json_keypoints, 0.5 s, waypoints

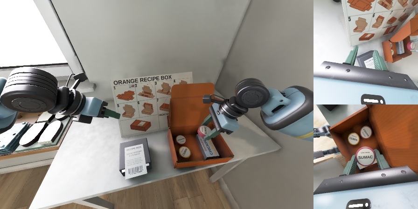R 468 -206 131, 4 30 -95, 99 -11 1, 53. L 480 171 213, 43 -39 -82, -33 -91 26, 45. Base. Head 0 41. Camera 211 0 503, 75 0 -66, 0 -100 0
{"right": {"points": [462.9, -242.1, 245.7, 431.3, -201.5, 131.3, 503.8, -209.5, 131.7]}, "left": {"points": [428.0, 217.3, 310.6, 468.9, 141.4, 221.1, 490.2, 200.4, 204.3]}, "base": [0.0, 0.0, 0.000], "head": [-0.001, 0.720]}

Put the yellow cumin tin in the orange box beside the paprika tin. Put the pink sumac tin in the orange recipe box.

{"right": {"points": [463.0, -243.2, 244.6, 432.5, -202.6, 130.3, 502.6, -210.4, 130.6]}, "left": {"points": [474.1, 295.4, 282.1, 492.4, 197.4, 207.8, 529.3, 244.8, 182.8]}, "base": [0.0, 0.1, 0.000], "head": [-0.003, 0.720]}
